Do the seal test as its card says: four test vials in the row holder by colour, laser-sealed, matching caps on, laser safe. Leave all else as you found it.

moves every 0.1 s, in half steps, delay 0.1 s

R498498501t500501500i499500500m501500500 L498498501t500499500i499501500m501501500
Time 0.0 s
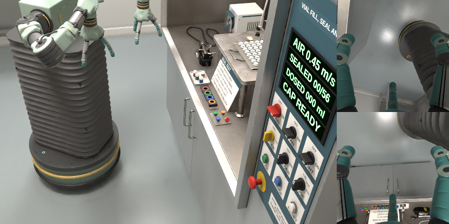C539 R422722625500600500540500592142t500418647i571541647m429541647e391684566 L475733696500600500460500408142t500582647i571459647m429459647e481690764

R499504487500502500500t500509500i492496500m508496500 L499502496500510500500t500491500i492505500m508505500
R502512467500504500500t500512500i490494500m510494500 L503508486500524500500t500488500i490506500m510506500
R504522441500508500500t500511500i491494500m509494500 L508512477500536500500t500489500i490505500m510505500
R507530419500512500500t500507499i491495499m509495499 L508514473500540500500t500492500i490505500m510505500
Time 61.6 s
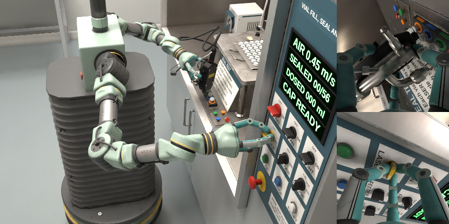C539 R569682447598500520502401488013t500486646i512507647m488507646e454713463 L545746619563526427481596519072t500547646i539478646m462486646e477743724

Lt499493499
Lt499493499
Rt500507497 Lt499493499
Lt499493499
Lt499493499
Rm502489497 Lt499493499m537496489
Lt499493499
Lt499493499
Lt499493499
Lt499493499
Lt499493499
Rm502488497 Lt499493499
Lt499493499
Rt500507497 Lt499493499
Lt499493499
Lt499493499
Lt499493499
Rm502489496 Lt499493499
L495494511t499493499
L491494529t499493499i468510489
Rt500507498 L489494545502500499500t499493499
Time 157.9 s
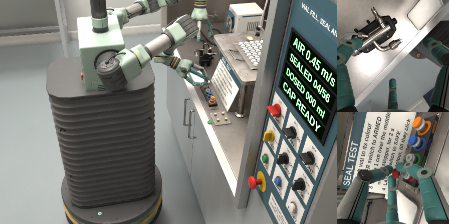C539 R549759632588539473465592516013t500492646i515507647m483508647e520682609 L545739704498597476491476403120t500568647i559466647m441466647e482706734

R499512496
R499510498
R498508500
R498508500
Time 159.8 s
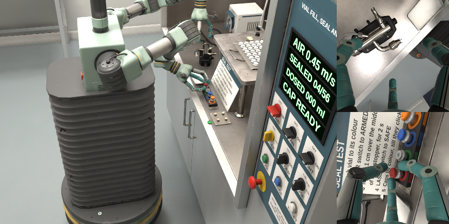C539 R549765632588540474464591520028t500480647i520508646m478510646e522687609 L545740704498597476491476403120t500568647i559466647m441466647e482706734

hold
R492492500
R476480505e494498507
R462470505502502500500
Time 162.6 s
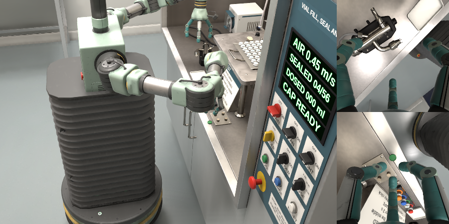C539 R550757572500600501434499575027t500478647i519510647m481511647e527691506 L545739704498597476491476403120t500568647i559466647m441466647e482706734

hold
Rt500497501i502502501m497501501
Rt500483505i515509505m485509505
Rt500461505i534520505m467519505
Rt500452500i541524500m456526500
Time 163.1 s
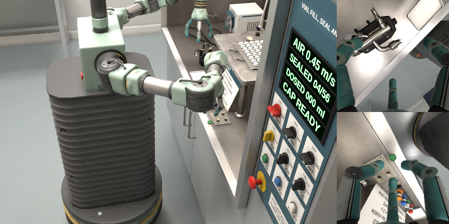C539 R550757572500600500434500575049t500467651i527516650m472516650e527690506 L545739704498597476491476403120t500568647i559466647m441466647e482706734

Rt500462495i537522495m463522495
Rt500477494m478513494
Rt500488496i511506496
hold
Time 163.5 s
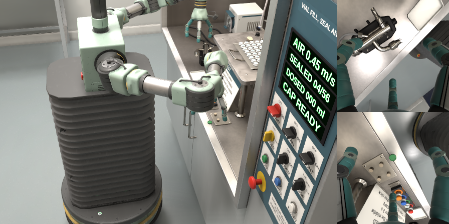C539 R550757572500600500434500575142t500420647i569540648m431540648e528690506 L545739704498597476491476403120t500568647i559466647m441466647e482706734

hold
Rt500500501
Rt500507501i496498500m503498500
Rt500514500i489494500m510494500
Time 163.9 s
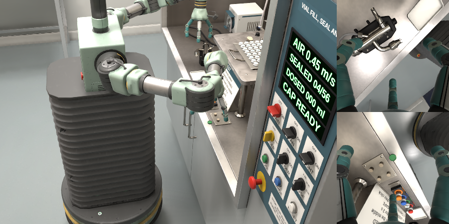C539 R550757572500600500434500575142t500417647i571541646m430541647e528690506 L545739704498597476491476403120t500568647i559466647m441466647e482706734

Ri490494500m510494500
Rt500509499i490494499m509495499
Rt500506500i490494500m509495500
Rt500505500i490494500m510494500
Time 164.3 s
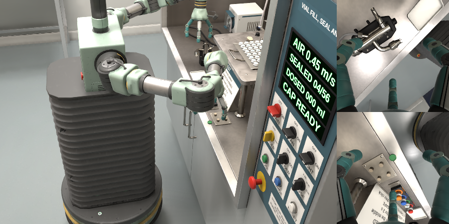C539 R550757572500600500434500575118t500432646i557533646m442534647e528690506 L545739704498597476491476403120t500568647i559466647m441466647e482706734

Rt500505500i489494500m510494500
Rt500507500i490494500m510494500
Rt500508500i490494500m510494500
Rt500509500i489494496m510494498
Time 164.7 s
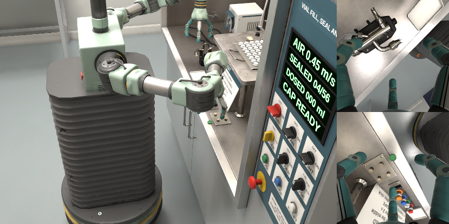C539 R550757572500600500434500575094t500440647i545526647m454527647e528690506 L545739704498597476491476403120t500568647i559466647m441466647e482706734

Rt500509500i490494493m510494494
Rt500509500i489494488m510494490
Rt500508500i489494490m511493488
Rt500512494i490494494m510494492
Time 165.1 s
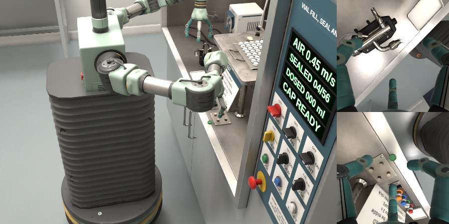C539 R550757572500600500434500575064t500451647i530517637m468518639e528690506 L545739704498597476491476403120t500568647i559466647m441466647e482706734

Rt500512490i492495497m510495496
Rt500512488m507496499
Rt500511491
Rt500509496
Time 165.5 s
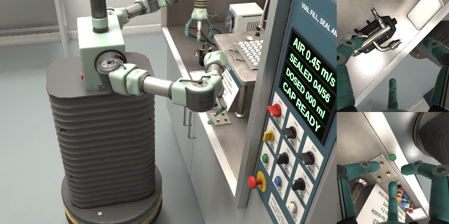C539 R550757572500600500434500575039t500467635i521512632m479512633e528690506 L545739704498597476491476403120t500568647i559466647m441466647e482706734

Rt500507499
Rt500505500
Rt500495501i496498498m504498498
Rt500502500i499500500m501500500
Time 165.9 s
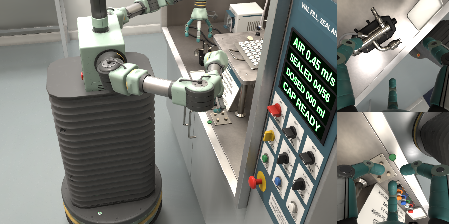C539 R550757572500600500434500575032t500475633i521512632m480511633e528690506 L545739704498597476491476403120t500568647i559466647m441466647e482706734

R498500500m499500500
R498514500m498501501
R498530500
R499540498
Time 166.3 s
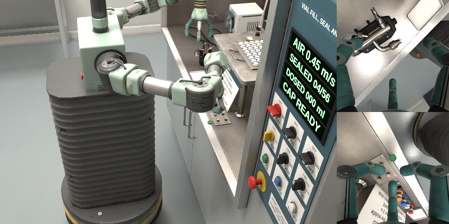C539 R550759572500600500434500575030t500477633i519512632m480511633e528691506 L545739704498597476491476403120t500568647i559466647m441466647e482706734

R498540500
R498536500
R498530500
R498518500
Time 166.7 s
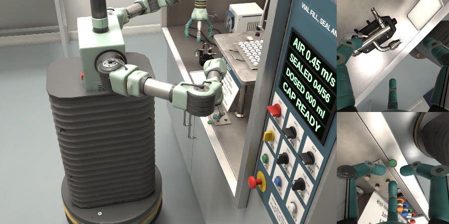C539 R550765572500600500434500575030t500477633i519512632m480511633e528695506 L545739704498597476491476403120t500568647i559466647m441466647e482706734

hold
hold
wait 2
R499502498
R499508498
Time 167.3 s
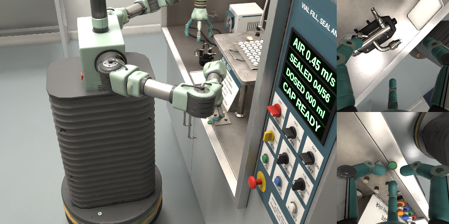C539 R550768573500600500434500575030t500477633i519512632m480511633e528697506 L545739704498597476491476403120t500568647i559466647m441466647e482706734

R499512498
R498510500
R498510500
R498512500
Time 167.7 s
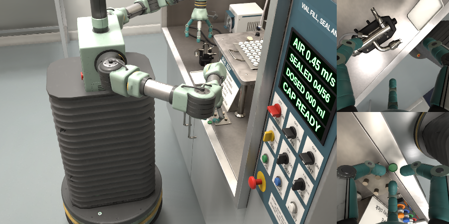C539 R550770572500600500434500575030t500477633i519512632m480511633e528698506 L545739704498597476491476403120t500568647i559466647m441466647e482706734

R496512499
R498512500
R498510500
R498510500
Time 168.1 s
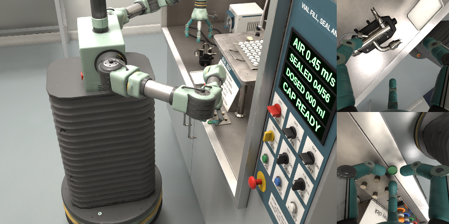C539 R550773572500600500434500575030t500477633i519512632m480511633e529700506 L545739704498597476491476403120t500568647i559466647m441466647e482706734

R498510500
R498508500
R499508498
R499506498
